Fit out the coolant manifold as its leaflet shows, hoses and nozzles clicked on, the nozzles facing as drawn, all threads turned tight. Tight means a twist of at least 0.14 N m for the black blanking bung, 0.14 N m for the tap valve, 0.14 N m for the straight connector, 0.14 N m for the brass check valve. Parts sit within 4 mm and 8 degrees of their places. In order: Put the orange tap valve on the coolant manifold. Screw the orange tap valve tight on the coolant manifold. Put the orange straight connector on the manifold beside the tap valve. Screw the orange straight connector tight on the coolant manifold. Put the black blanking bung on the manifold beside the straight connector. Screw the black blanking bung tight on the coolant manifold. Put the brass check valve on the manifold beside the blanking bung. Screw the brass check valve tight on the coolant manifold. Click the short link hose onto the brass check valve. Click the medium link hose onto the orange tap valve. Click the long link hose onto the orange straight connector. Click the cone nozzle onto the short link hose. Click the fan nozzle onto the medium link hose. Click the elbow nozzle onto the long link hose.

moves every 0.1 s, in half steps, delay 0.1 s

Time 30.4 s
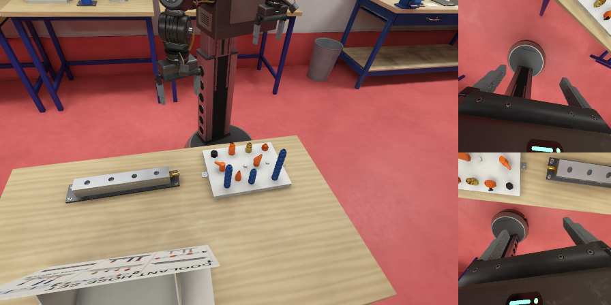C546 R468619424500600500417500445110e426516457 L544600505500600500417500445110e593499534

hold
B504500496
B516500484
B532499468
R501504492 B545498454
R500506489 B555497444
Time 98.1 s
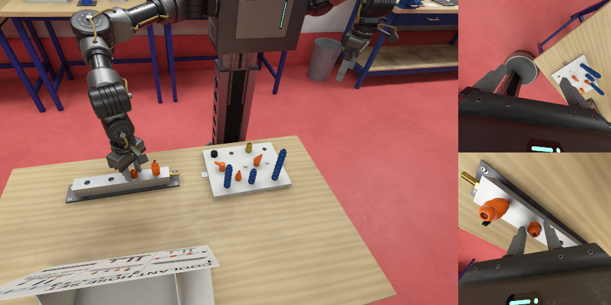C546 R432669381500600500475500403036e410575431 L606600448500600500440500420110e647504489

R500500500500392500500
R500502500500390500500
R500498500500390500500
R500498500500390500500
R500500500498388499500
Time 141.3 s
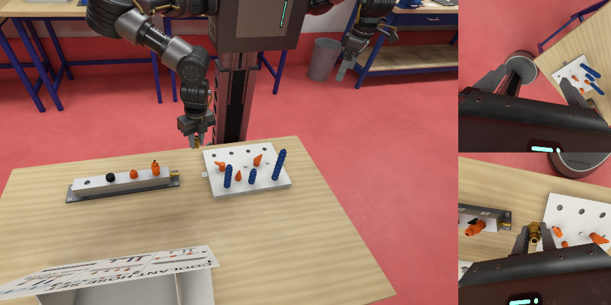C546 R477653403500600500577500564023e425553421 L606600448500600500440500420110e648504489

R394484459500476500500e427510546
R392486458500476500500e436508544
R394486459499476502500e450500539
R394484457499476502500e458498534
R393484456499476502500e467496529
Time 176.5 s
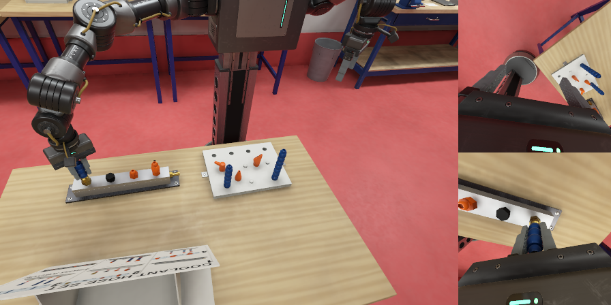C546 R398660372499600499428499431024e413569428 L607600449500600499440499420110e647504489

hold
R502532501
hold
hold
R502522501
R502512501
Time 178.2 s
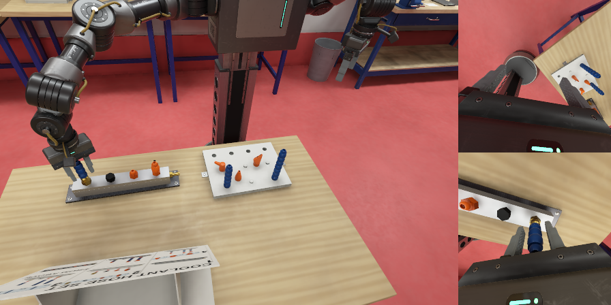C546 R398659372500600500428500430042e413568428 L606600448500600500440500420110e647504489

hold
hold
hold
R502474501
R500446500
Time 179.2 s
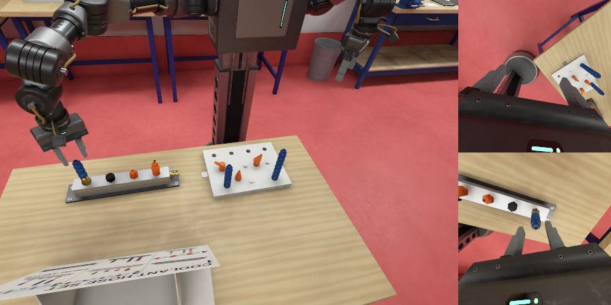C546 R401637372500600499429499429042e410556431 L606600448500600500440500420110e647504489

R601484509502480501500e499472506
R619504510501476498500e508478497
R622508511501476498500
R624508512501476498500
R624510512500476500500
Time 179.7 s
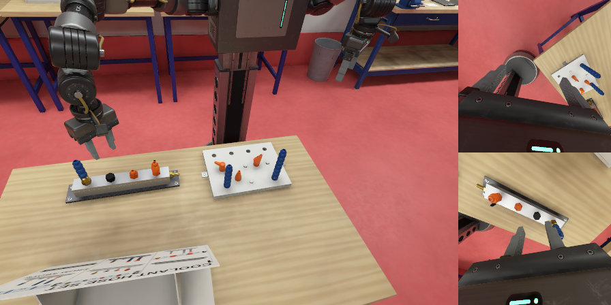C546 R427635374499600500443500418042e412551430 L606600448500600500440500420110e647504489

R622510511501476498500
R625510510501476498500e551494466
R625508510501476498500e555492466
R622508511500476500500e563496463
R620508511501476498500e567500462
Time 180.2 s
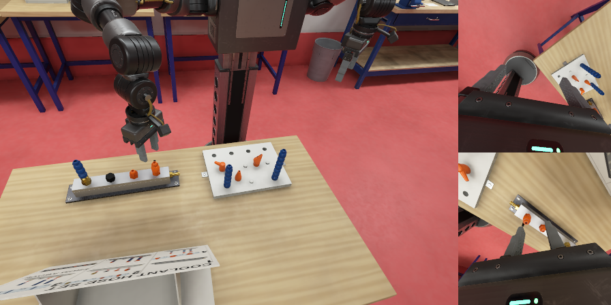C546 R454637376500600500460500408042e421550424 L606600448500600500440500420110e647504489

R620508511501474498500e574500463
R622508511501476498500e579498466
R622510511500476500500e585498468
R622508511500476500500
R618508512500476500500
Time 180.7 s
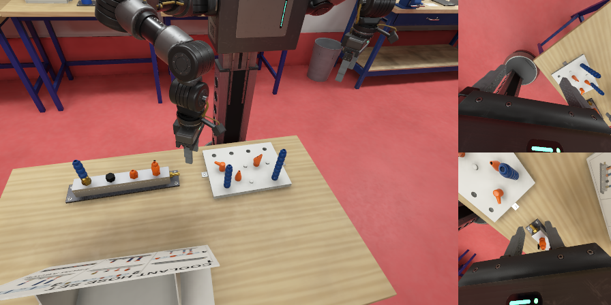C546 R488639379500600500482500402042e445550413 L606600448500600500440500420110e647504489

R610510510501478498500
R593516509501482498500
R563526506498488499500
R533532504498492499500
R511524500
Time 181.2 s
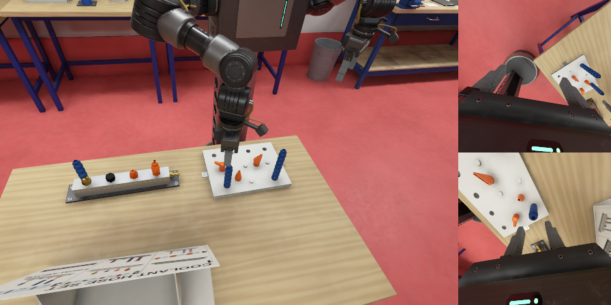C546 R510644381500600500498500400042e462553409 L606600448500600500440500420110e647504489

hold
hold
hold
hold
R500518500
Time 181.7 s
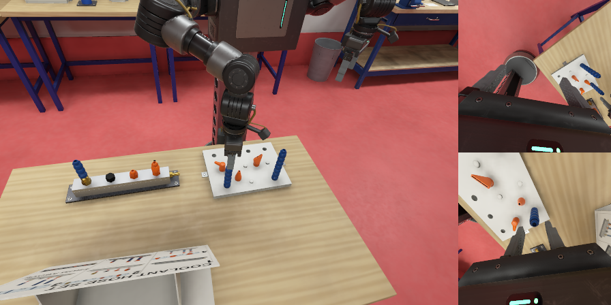C546 R511646381500600500499500400042e462554409 L606600448500600500440500420110e647504489

R500540500
R499560502e511530496
R500564500e511534496
R500566500
R501562503
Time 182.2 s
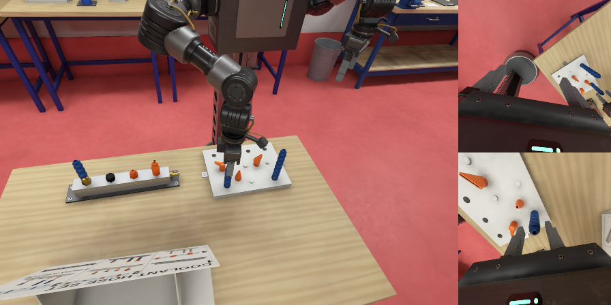C546 R511656381500600500499500400042e463560409 L606600448500600500440500420110e647504489

R499550502
R500534500
R500516500
hold
R500500500
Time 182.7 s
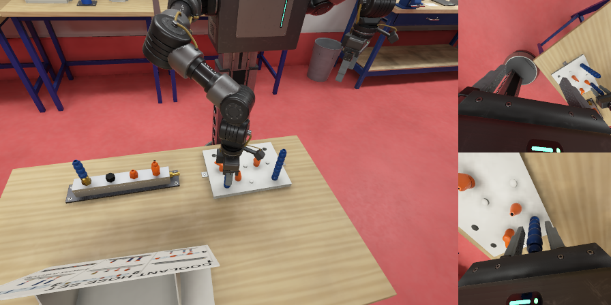C546 R511667381500600500499500400042e465568408 L606600448500600500440500420110e647504489

R500500500500500500460
R500500500500500500460
R500500500500500500460
R500498500500500500464
hold
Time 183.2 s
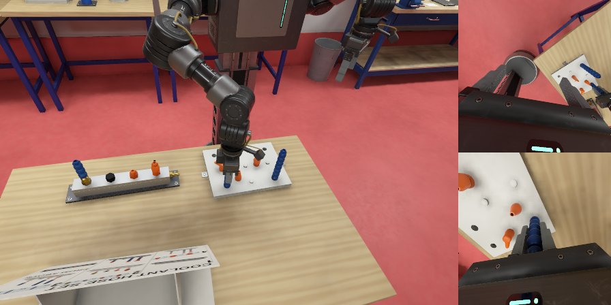C546 R511667381500600500499500400023e465568408 L606600448500600500440500420110e647504489

hold
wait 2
R498480499
R497456501
R491430500
R479418504
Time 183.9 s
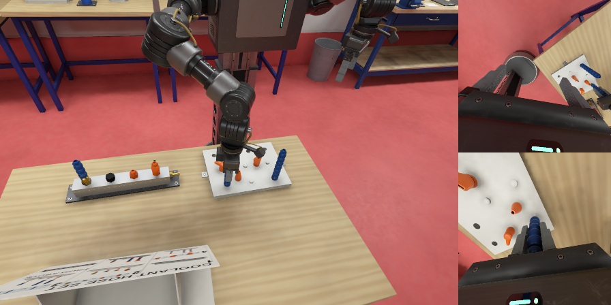C546 R511661381500600500499500400023e463563408 L606600448500600500440500420110e647504489

R450424504e447444511
R423442505
R404460505
R396468506
R394472507
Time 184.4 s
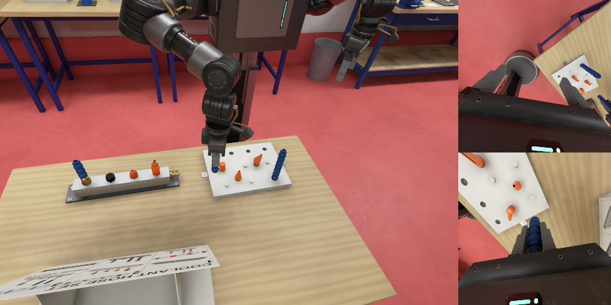C546 R497646382500600499499499400023e449554411 L606600448500600500440500420110e647504489

R396470508
R396472508e416478539
R398472507
R398472507
R401474506
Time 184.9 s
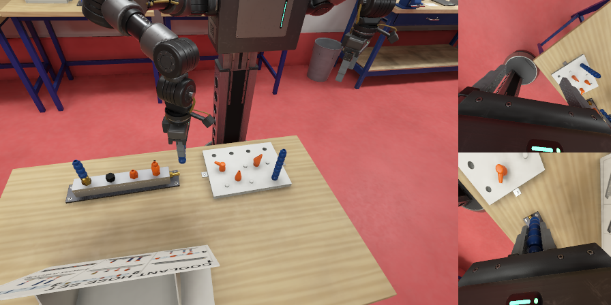C546 R468639384500600500499500400023e423549423 L606600448500600500440500420110e647504489

R412482506
R430494504
R457510503
R479522502
R493520501
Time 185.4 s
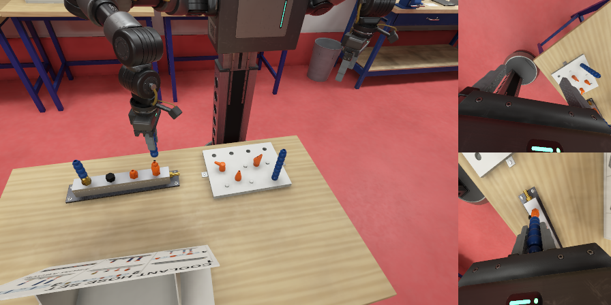C546 R451637385500600500499500400023e414550429 L606600448500600500440500420110e647504489

hold
hold
hold
R503514499
R503530499
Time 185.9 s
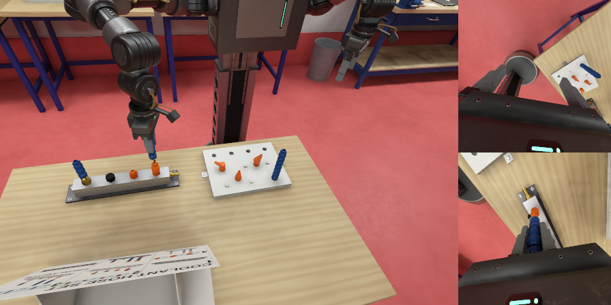C546 R450639385500600500499500400023e414551429 L606600448500600500440500420110e647504489

R501536498
R501530498
R500524500
R500518500
Re503500497
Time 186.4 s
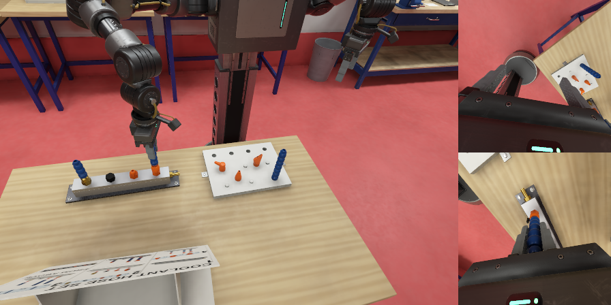C546 R451647385500600500499500400023e414555428 L606600448500600500440500420110e647504489

hold
hold
hold
hold
R500508500
R500516500
